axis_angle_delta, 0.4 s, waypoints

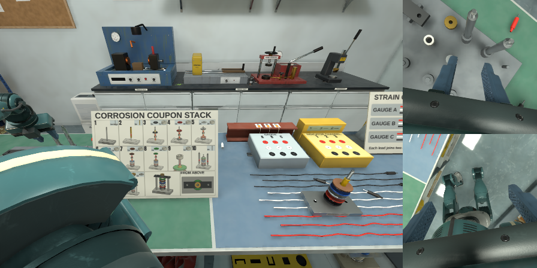R 335 -111 449, 0 0 -100, 0 -100 0, 110. L 52 863 132, 17 46 -87, 93 -36 -1, 38. Base. Head 44 34. Camera 93 61 504, 60 57 -56, 69 -72 0

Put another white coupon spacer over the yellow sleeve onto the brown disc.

right position: 0.0 0.0 0.0
left position: -6.0 3.7 -5.6; rotation: 0.03 0.01 1.00 5.8
base: -0.1 0.1 0.0
